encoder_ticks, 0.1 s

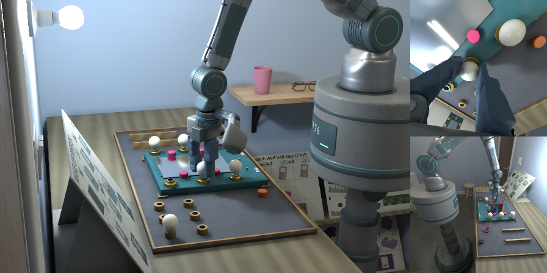R joints -8 50 109 0 21 -20, 531 71 66, -1 0 -100, -47 88 0, 33. Torso joints 356. Base. Camera 949 1399 663, -28 -90 -34, -96 29 1
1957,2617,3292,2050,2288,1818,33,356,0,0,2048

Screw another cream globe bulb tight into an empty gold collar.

1957,2622,3280,2059,2290,2106,29,356,0,0,2048
